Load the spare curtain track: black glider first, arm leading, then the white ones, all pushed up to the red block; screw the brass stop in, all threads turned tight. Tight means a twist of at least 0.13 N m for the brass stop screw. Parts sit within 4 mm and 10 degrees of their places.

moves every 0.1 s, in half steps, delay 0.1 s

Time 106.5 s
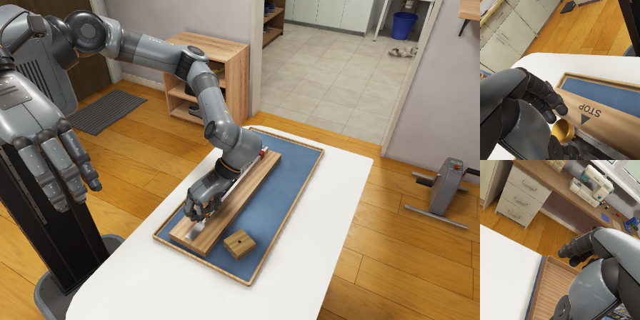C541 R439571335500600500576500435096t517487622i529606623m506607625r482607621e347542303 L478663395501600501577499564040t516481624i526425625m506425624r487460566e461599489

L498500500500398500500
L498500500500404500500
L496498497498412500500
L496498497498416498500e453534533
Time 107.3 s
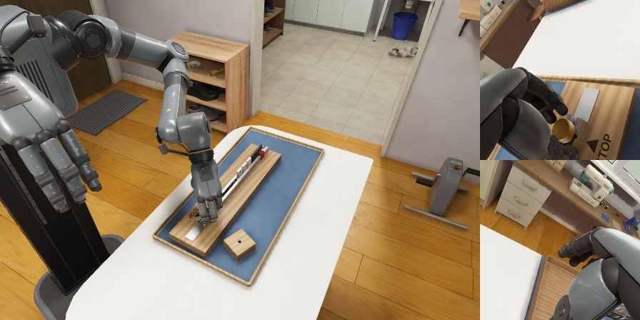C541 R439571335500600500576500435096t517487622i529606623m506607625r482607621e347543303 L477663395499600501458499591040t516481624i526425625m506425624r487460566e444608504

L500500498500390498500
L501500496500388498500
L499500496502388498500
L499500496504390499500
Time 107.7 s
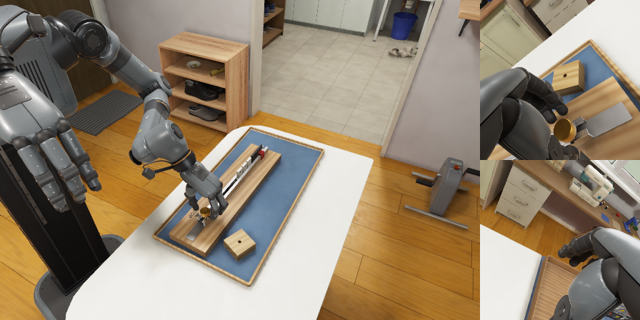C541 R439571335500600500576500435096t517487622i529606623m506607625r482607621e347542303 L477662394499600499406499533040t516481624i526425625m506425624r487460566e430629490

L499500496504390499500t500499500i500502500
L498498498502404500500t500493500i499507500m500506501
L498498498502424500500t500489500i499511500m500511501e451522392
L500500500502436500500t501496499i500502499m500502499e416516382
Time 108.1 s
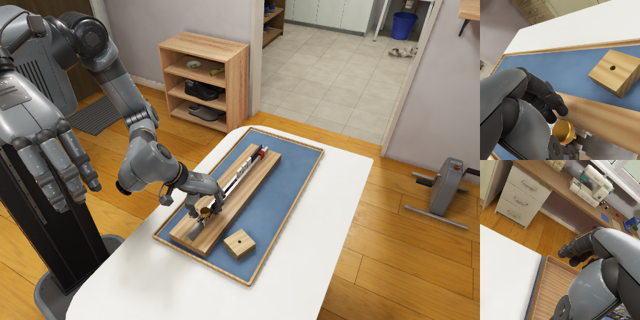C541 R439571335500600500576500435096t517487622i529606623m506607625r482607621e347542303 L478662393500600499413499452033t516478624i526429625m506428625r487460566e420640459

L496502501504454501500t500499500i500503500m500502500e422506399
L496502499504478501500i500501500m500501500
Lt500496500i500505500m500505500r500500499
Lt501493499i500506499m500505499r500500497
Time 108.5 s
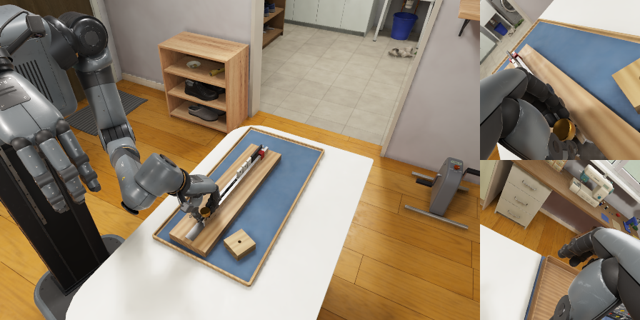C541 R439571335500600500576500435096t517487622i529606623m506607625r482607621e347542303 L478662393500600500429500430026t517475624i525432625m506432625r487460566e410641446

L500500502
L498500500500522500500t500496499r500500497
L498500500498562500500r500500497
L498498502498592500500t500496499e508504606
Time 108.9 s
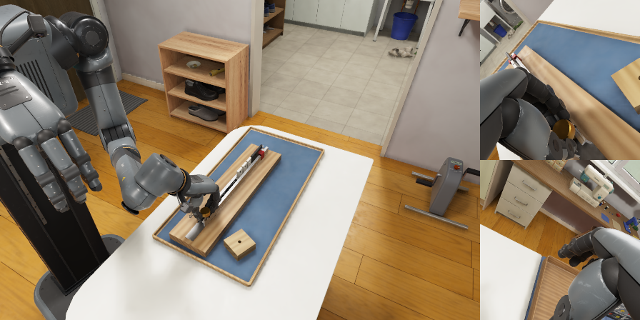C541 R439571335500600500576500435096t517487622i529606623m506607625r482607621e347542303 L478662393500600500421500439021t517473623i525434625m506435624r487460563e410641452

L497498504498602500500m500502499r500499498e522494625
L497500504498602500500t501495499m500503499r500499498
L498500502498604500500t500494499i500505499
L500498502498604502500r500499498e534462608
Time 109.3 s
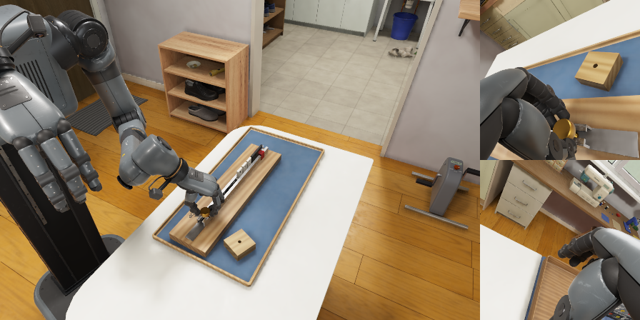C541 R440571335500600500576500435096t517487622i529606623m506607625r482607621e347542303 L477662393500600500400500500021t517473623i525434625m506436624r487459561e414640471

L499498504498602502500
L499500504498602502500
L501500504498602502500
L502500502498604502500
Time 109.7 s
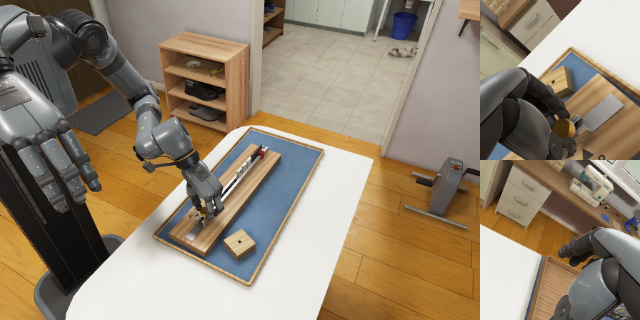C541 R439571335500600500576500435096t517487622i529606623m506607625r482607621e347542303 L477663394500600501428500569021t517472623i525434625m506435624r487458559e423630492

L502500502498604502500
L502498502498602502500
L504500503498602502500
L504500501500602502500e572460462
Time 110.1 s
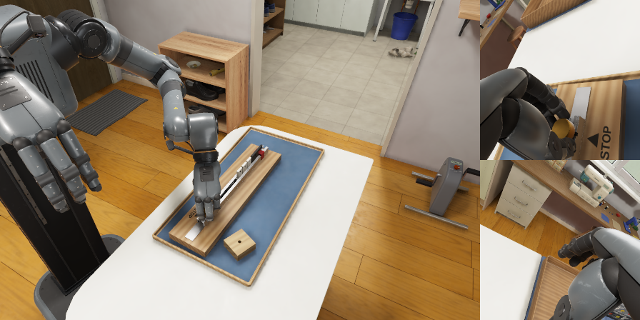C541 R439571335500600500576500435096t517487622i529606623m506607625r482607621e347542303 L477663395501600500505500600021t517472623i525434625m506435624r487458559e446610500

L504498501500602502500
L504498501499580504500
L504498501499540504500
hold
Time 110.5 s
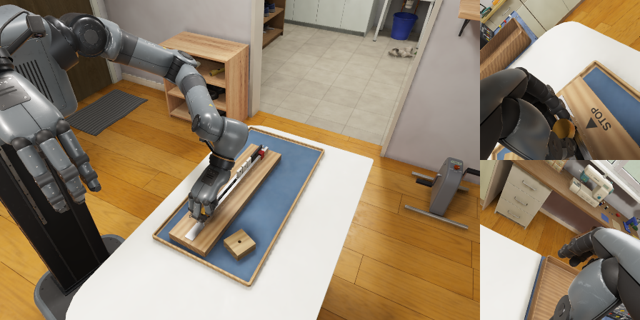C541 R439571335500600500576500435096t517487622i529606623m506607625r482607621e347542303 L478663395500600500563500578021t517472623i525434625m506435624r487458559e455608490

hold
L502498500500500500500
hold
hold
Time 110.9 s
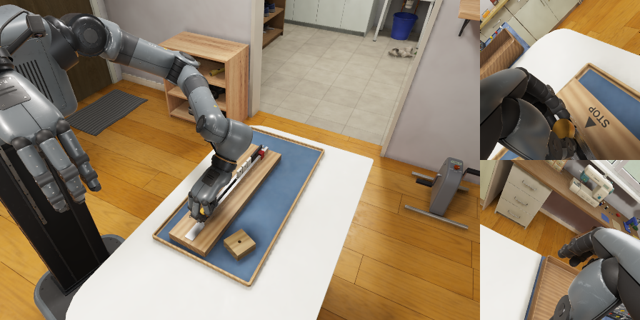C541 R439571335500600500576500435096t517487622i529606623m506607625r482607621e347542303 L478663395500600500564500577021t517472623i525434625m506435624r487458559e455608490

Lt500489497i499509497m500506498
L502500500t501481494i499513496m500510496
L502500500500514500500t502477492i499515495m500511495r500500499
L502502500500542500500i499515495m500512495
L502502500500548500500r500499498
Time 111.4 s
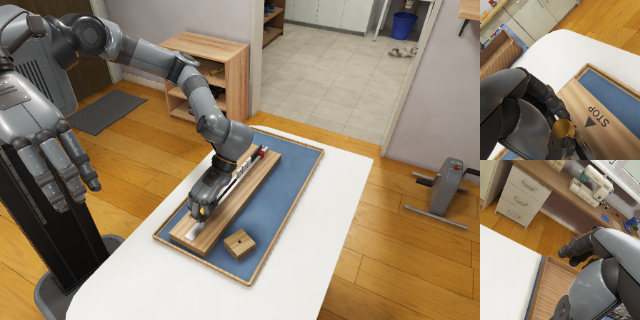C541 R439571335500600500576500435096t517487622i529606623m506607625r482607621e347542303 L478663395500600500570500571019t516471623i525435625m506436624r487458558e457608487

L502500500500528500500t502480494i499514496m500510497
Lt503478492i499515495m500511496
hold
L502502500
